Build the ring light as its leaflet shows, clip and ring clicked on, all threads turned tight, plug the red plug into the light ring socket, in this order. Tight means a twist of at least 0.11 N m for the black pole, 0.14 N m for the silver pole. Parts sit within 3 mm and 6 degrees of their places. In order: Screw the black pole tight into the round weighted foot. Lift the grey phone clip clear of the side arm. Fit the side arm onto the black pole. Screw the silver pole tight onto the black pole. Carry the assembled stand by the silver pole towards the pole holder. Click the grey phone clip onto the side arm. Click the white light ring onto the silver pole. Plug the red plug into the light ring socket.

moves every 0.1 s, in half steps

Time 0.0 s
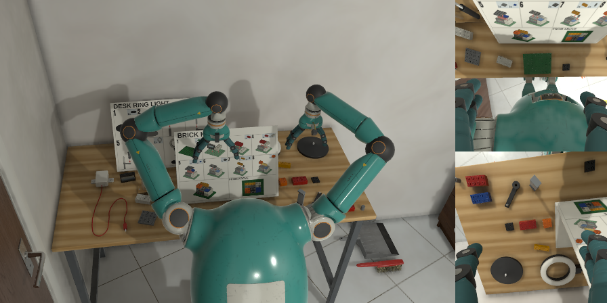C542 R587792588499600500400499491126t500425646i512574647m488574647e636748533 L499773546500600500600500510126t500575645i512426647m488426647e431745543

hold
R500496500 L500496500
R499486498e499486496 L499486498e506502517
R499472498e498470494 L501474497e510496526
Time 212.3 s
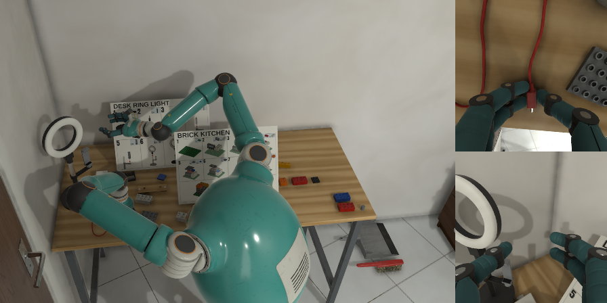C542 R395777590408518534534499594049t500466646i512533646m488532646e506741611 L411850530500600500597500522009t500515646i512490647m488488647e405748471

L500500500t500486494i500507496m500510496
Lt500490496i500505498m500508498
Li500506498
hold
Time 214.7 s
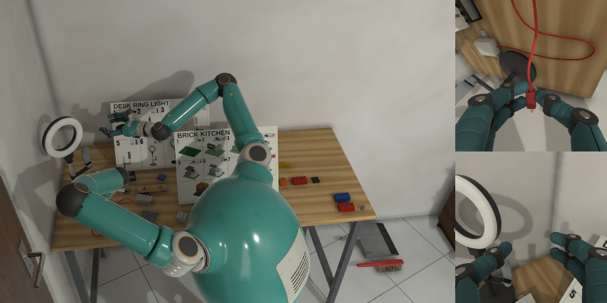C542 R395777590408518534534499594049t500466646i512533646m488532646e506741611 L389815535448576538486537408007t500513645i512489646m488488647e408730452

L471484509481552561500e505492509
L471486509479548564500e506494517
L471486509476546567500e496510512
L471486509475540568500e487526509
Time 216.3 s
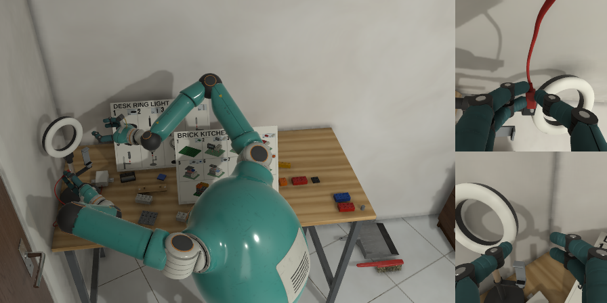C542 R391774578415520548549499587049t500466646i512533646m488532646e490736600 L361801544423473558516404476006t500512645i512490646m488488647e399762462

R467486453497520499500 L469490519492488546500e503550525
R463498469499516498500 L470496518503492535500e506550528
R460496485500512500500 L473492519513496527500e507552523
R468504500 L477498518514500518500e504556516
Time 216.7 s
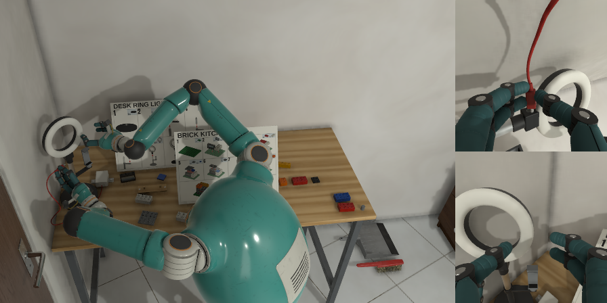C542 R383772571422521558560500580049t500466646i512533646m488532646e478735588 L355799548430451552544413478006t500512645i512490646m488488647e400773467

R477500507500502500500 L480494516512500515500e506544515
R490500506 L485494512511500511500
L490498508507500508500
hold
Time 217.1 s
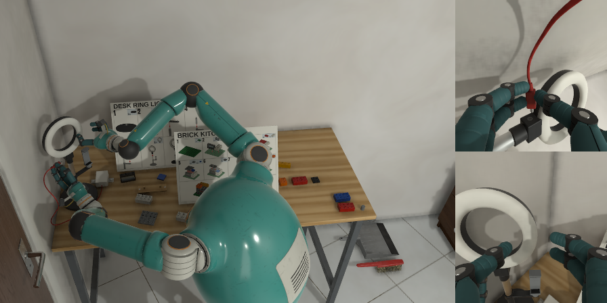C542 R380772572422521559560500580049t500466646i512533646m488532646e477736587 L351797551435441548552419471006t500512645i512490646m488488647e401781471

R500500500
hold
hold
R488502509t500504500i500496500m500496500
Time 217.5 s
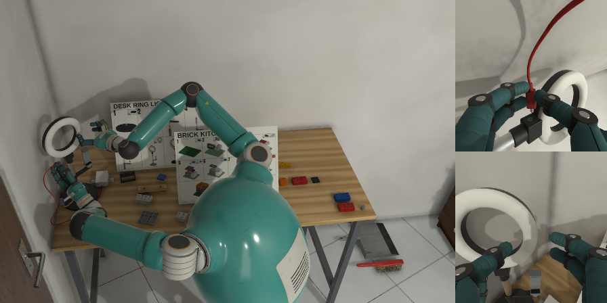C542 R380772572422521559560500580049t500466646i512533646m488532646e477736587 L351797551435441548552420471006t500512645i512490646m488488647e401781471

R477506518t500504499i500497500m500498500
R470508522t500513497i500491498m500491498
R470508522t500503500i500498500m500498500
R473506519501498502500t500511497i500491498m500491498
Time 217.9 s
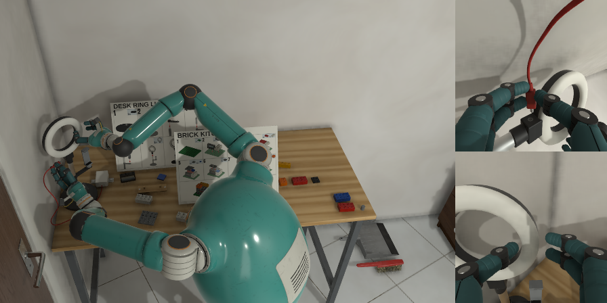C542 R374774577422521559560500580035t500474644i512527646m488527646e475739587 L351797551435441548552420471006t500512645i512490646m488488647e401781471

R476504516t500496501i500502501m500501501
R483504513t500496501i500502501
R490504508
R495502504
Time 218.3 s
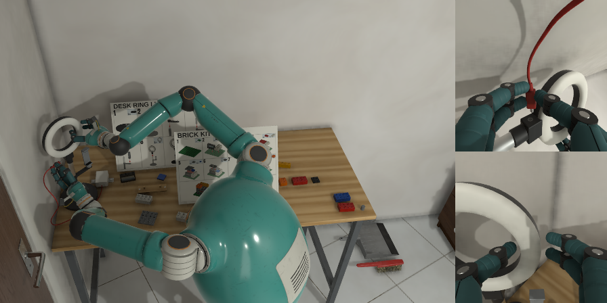C542 R370775579422521559560500580038t500472645i512528646m488527646e474741587 L351797551435441548552420471006t500512645i512490646m488488647e401781471

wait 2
Rt500504500i500496500m500496500
Ri500495500
Rt500504500i500495500m500496500
Rt500504500i500495500m500496500
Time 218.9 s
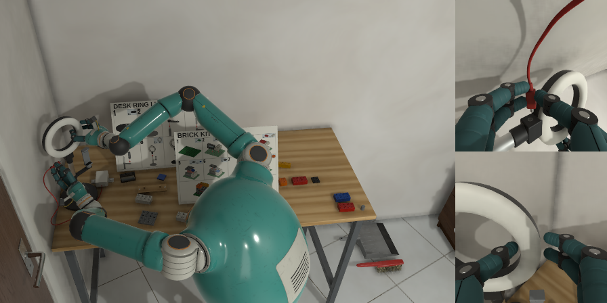C542 R370775579422521559560500580032t500475645i512524647m488524646e474741587 L351797551435441548552420471006t500512645i512490646m488488647e401781471

Rt500504500i500495500m500496500
Rt500504500i500495500m500496500
Rt500504500i500495500m500496500
Rt500504500i500495500m500496500
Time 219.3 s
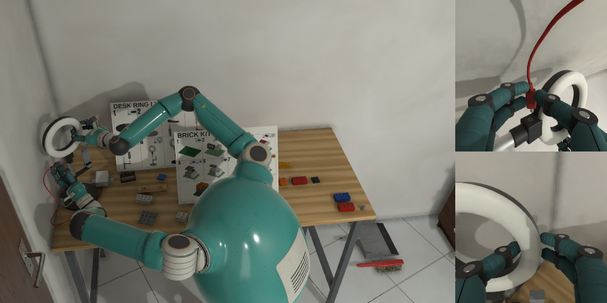C542 R370775579422521559560500580022t500479645i512518647m488519646e474741587 L351797551435441548552420471006t500512645i512490646m488488647e401781471

Rt500499500i500498500m500496500
Ri500500499m500496500
Rt500506498i500495498m500497499
Rt500518494i500488496m500491497
Rt500526489i500481493m500484493
Rt500526488i500480492m500482492
Ri500479492m500481492
R500502500t500525488i500479491
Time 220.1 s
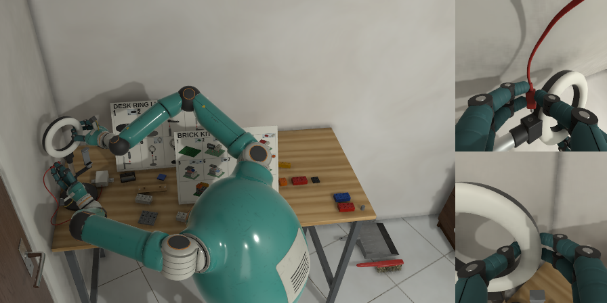C542 R370775579422521559560500580018t500482645i512517646m488517646e474741587 L351797551435441548552420471006t500512645i512490646m488488647e401781471

R500504500
R500506500
R500508500
hold
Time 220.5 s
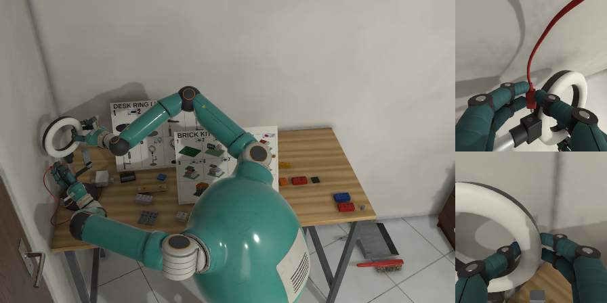C542 R370775579422520559560501580018t500482645i512517646m488516646e474741587 L351797551435441548552420471006t500512645i512490646m488488647e401781471

hold
L498500505498500501500
L498500511497500503500
L501500513497500503500
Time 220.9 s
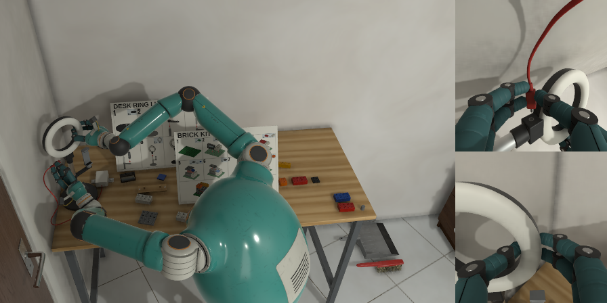C542 R370775579422520559560501580018t500482645i512517646m488516646e474741587 L351797553436441549553420472006t500512645i512490646m488488647e401781471

L502502512
L501500508498500501500
L501500504
hold
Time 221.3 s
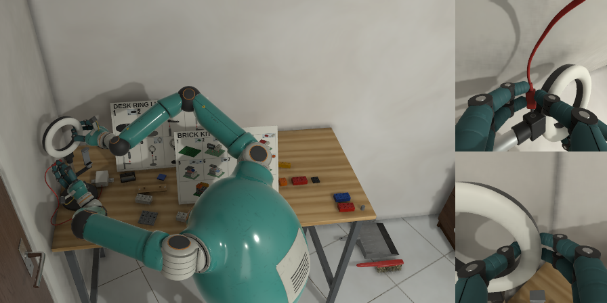C542 R370775579422520559560501580018t500482645i512517646m488516646e474741587 L352797554436441550554420473006t500512645i512490646m488488647e402781472

hold
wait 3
L501498502500498500500
L504498505502496499500
hold
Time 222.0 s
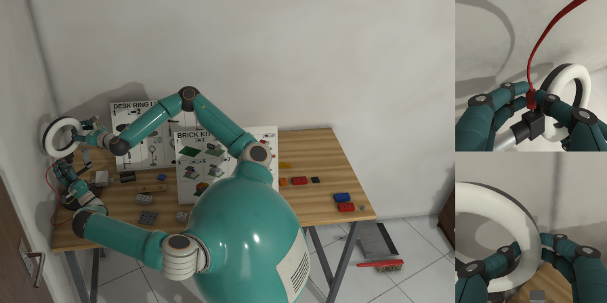C542 R370775579422520559560501580018t500482645i512517646m488516646e474741587 L352797554436441549554420473006t500512645i512490646m488488647e402782473

L502500506
L503500507
L505500509
L505502507
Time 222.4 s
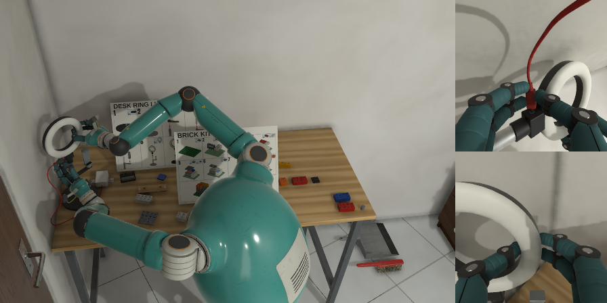C542 R370775579422520559560501580018t500482645i512517646m488517646e474741587 L353797556435441548554420474006t500512645i512490646m488488647e403782474

L505502507
L507500508
L508500510
R500500500500500500500 L500500500500500500500
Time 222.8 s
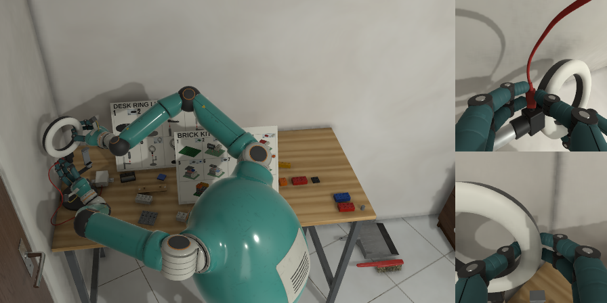C542 R370775579422520559560501580018t500482645i512517646m488517646e474741587 L353797556435441548554420474006t500512645i512489646m488488647e403782475

hold
hold
L501500502
hold
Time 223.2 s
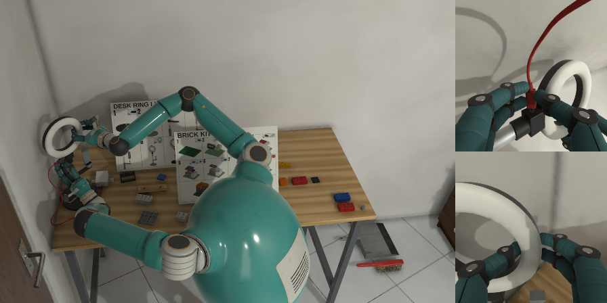C542 R370775579422520559560501580018t500482645i512517646m488517646e474741587 L353797556435441548554420474006t500512645i512489646m488488647e403782474

hold
Lt500487494i500510496m500511495
L501500504498502501500t500480490i500516493m500517492
R497502499 L504500505t500475487i500519491m500521490
R497502497 L505500507t500475486
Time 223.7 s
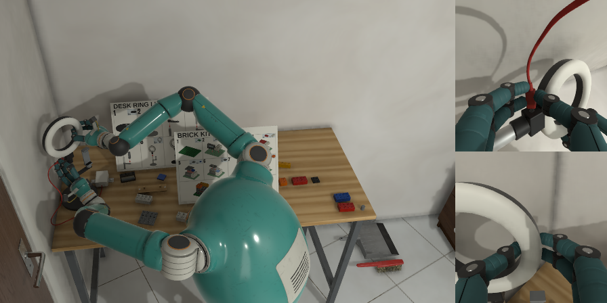C542 R370775579422520559560501580017t500482645i512517646m488517646e474741587 L353797556436441548554420474005t500511645i512490646m488488647e403782474

R496502495 L505502509m500521490
R496502495 L508502510
R495502493 L509502512
L509502513
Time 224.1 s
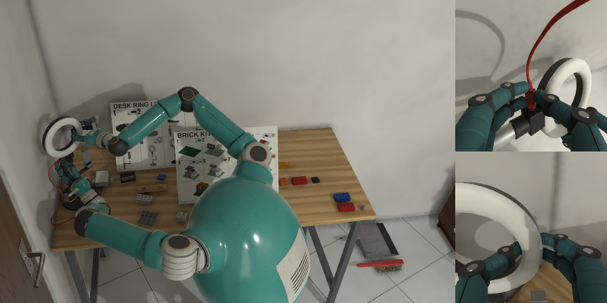C542 R370775579422520560561500579017t500483645i512518646m488518646e473741586 L354797557435441548554420474005t500511645i512490646m488489647e403782475

R495502491t500523489i500477491m500479491 L512502515
R494502490 L512502515
R493502488 L513502517
R492502486 L514500518
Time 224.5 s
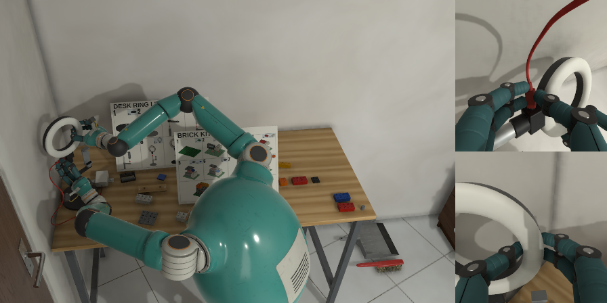C542 R369775579423520560561500579017t500484644i512519647m488519646e473741586 L354797557435441548554420474005t500511645i512490646m488489647e403783475

Rt500521490i500475489m500477490 L514500520
R494502485 L512502515
hold
hold
R496502489 L509502512
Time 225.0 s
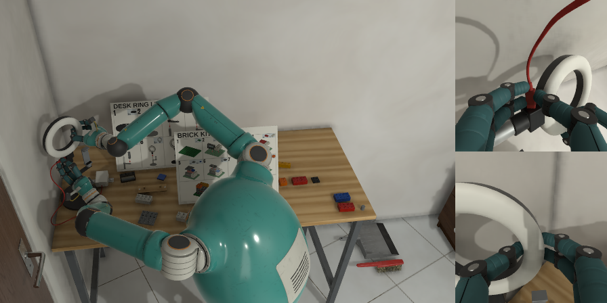C542 R369775579423520560562500579017t500484644i512519647m488519647e473741585 L355797558435441547554420474005t500511645i512490646m488488647e404783476

R498502490t500526486i500469486m500471487 L506502510t500480490i500516493m500518492
R500502494t500528485i500468485m500470486 L505504509t500492496i500506497m500508496
R500502496t500528484i500468484 L503506507t500503500i500497500m500498499
L504506505499502498500t500506501i500494501m500496500
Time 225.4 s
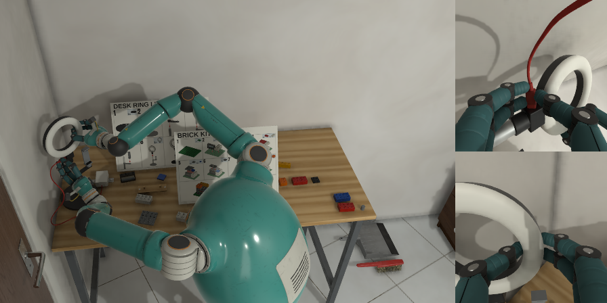C542 R370775579422520560561500579017t500484644i512518647m488518646e473741586 L355797558435440548554420474006t500512645i512490646m488488647e404783476

Rt500522489i500476489m500477490 L504508500t500505501i500493501m500495500
R500500496t500508497i500491498m500492498 L502508495497500497500t500504500
R500498496t500499500i500501500m500501500 L503510490496500495500t500503500i500498500m500498500
Rt500499500i500503500m500503500 L509512486495500493500t500501500
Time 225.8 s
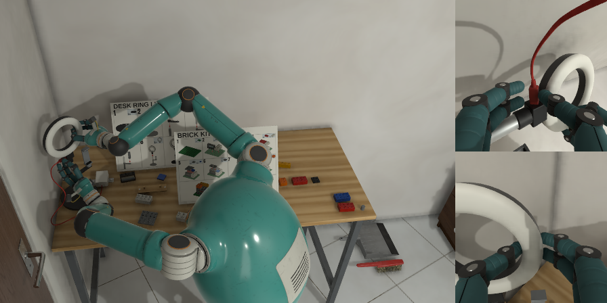C542 R370775579422520559560500580019t500482645i512519647m488519647e473741586 L356799557434443549552418475018t500518645i512483647m488484647e403783474

R499496496t500498500i500504500m500504500e504486494 L517514483493500492500t500499500i500501500
R501496497t500497500i500504500m500504500 L524512478491500488500
R505496496t500490500i500509499m500509499 L531510469487500483500
R512502493t500490500i500507499m500509499e504486494 L539508462484500480500t500499500e487480477
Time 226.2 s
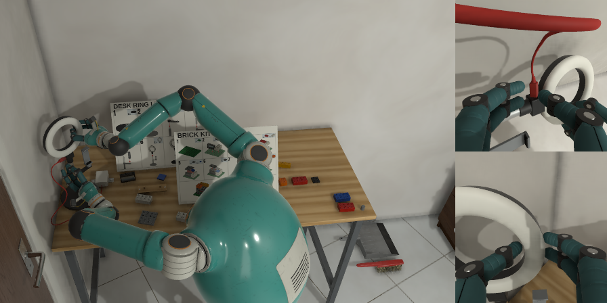C542 R370774578422520559560500580029t500478645i512524647m488525647e474739585 L361802552429454553544412481017t500518645i512484647m488484647e400778469

R518494486m500505499 L543498456484500480500e482448460
R532490477m500501500 L544492453483502479500e483444457
R545492472e515482501 L542492454483500479500e489452455
R556482472e522468502 L537482462487500483500e496454461
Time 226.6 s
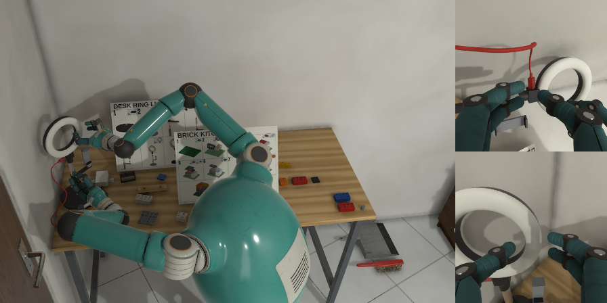C542 R377772573421520559560501580042t500471645i512529646m488530646e476735585 L370802542423472558529405493016t500517645i512484647m488484647e397767459

R566488477 L533488468489500487500
R567490479i500499500 L521494477492500490500
R561490481 L510496488496500495500
R546492486 L504498494499500498500
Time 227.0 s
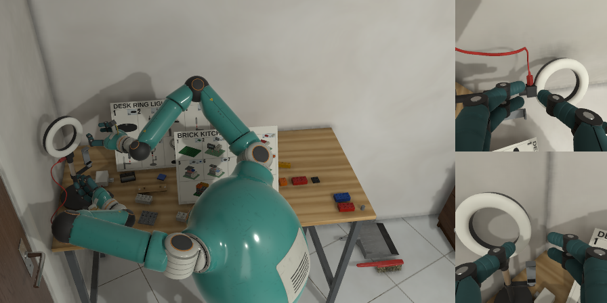C542 R391770568421520558560500580041t500471645i512529646m488530646e482729587 L375800537421482559521402499016t500517645i512484647m488484647e397761454

R529494493
R513498495
hold
R500500500
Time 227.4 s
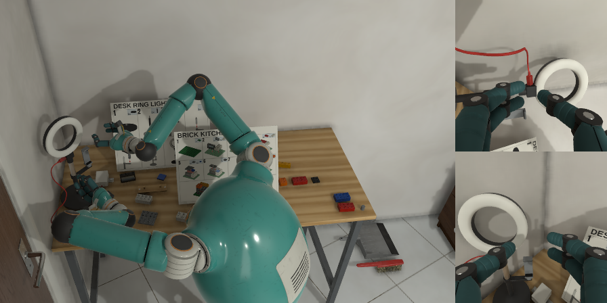C542 R395769567422520559560500580041t500471645i512529646m488530646e483728588 L375800537421482559521402499016t500517645i512484647m488484647e397761454

hold
hold
hold
hold
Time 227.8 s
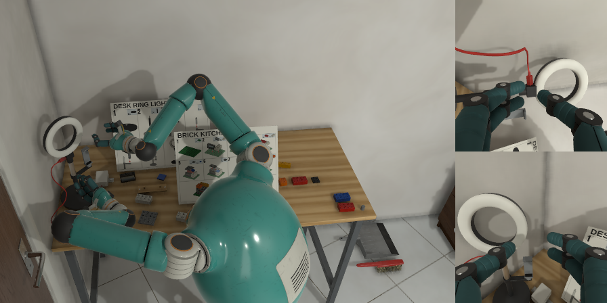C542 R395769567422520559560500580041t500471645i512529646m488530646e483728588 L375800537421482559521402499016t500517645i512484647m488484647e397761454

hold
hold
hold
hold
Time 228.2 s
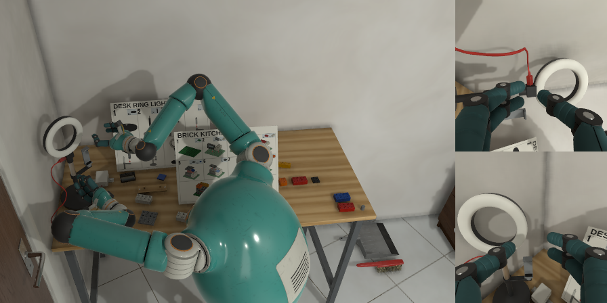C542 R395769567422520559560500580041t500471645i512529646m488530646e483728588 L375800537421482559521402499016t500517645i512484647m488484647e397761454

done
